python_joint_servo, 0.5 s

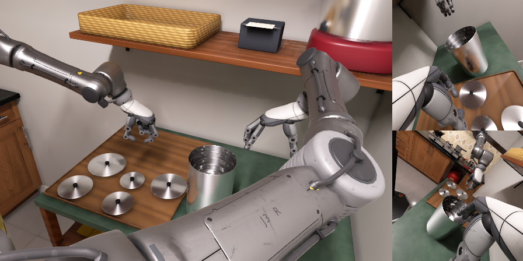R joints 80 22 -49 49 104 -92 -74, 728 -25 299, 0 0 -100, -45 89 0, 104, tips 9 -10 133, 25 113 135, 6 113 135, -12 113 131. L joints 43 85 -62 125 69 -42 18, 542 346 203, -10 5 -99, -78 62 11, 15, tips 16 -28 123, 18 -72 124, 7 -47 80, -11 -43 72. Torso joints 891. Base. Camera 153 -344 733, 58 62 -52, 75 -66 5
right.servo_j([1.389, 0.380, -0.856, 0.859, 1.823, -1.614, -1.300])
right.gripper.move(0.104)
right.move_thumb(0.009, -0.010, 0.133)
right.move_index(0.025, 0.113, 0.135)
right.move_middle(0.006, 0.113, 0.135)
right.move_ring(-0.012, 0.113, 0.131)
left.servo_j([0.753, 1.489, -1.087, 2.181, 1.207, -0.732, 0.322])
left.gripper.move(0.015)
left.move_thumb(0.016, -0.028, 0.123)
left.move_index(0.018, -0.072, 0.124)
left.move_middle(0.007, -0.047, 0.080)
left.move_ring(-0.011, -0.043, 0.072)
torso.move(0.891)
base.move(0.000, 0.000, 0.000)

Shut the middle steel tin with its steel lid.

right.gripper.move(0.103)
right.move_index(0.025, 0.112, 0.135)
right.move_middle(0.007, 0.114, 0.135)
right.move_ring(-0.012, 0.114, 0.131)
left.servo_j([0.495, 1.410, -1.053, 2.112, 0.779, -0.627, 0.632])
left.gripper.move(0.011)
left.move_thumb(0.016, -0.031, 0.122)
left.move_index(0.018, -0.070, 0.124)
left.move_middle(0.007, -0.047, 0.081)
left.move_ring(-0.011, -0.043, 0.071)
base.move(0.000, 0.000, 0.001)
